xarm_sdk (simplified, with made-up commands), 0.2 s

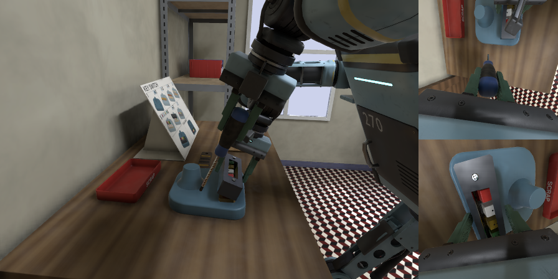R 479 26 72, 35 0 -94, 94 0 35, 65. L 483 199 241, 38 -18 -91, -89 20 -41, 29. Base. Camera 487 644 364, 8 -95 -31, -100 -9 2
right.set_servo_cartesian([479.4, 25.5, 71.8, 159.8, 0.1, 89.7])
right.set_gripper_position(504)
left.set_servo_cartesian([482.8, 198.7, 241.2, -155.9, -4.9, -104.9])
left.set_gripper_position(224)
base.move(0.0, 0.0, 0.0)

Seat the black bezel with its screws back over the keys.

right.set_servo_cartesian([478.6, 25.5, 71.8, 159.8, 0.1, 89.7])
right.set_gripper_position(227)
left.set_servo_cartesian([482.8, 198.7, 241.4, -155.8, -4.9, -104.9])
left.set_gripper_position(0)
base.move(0.1, 0.1, 0.0)
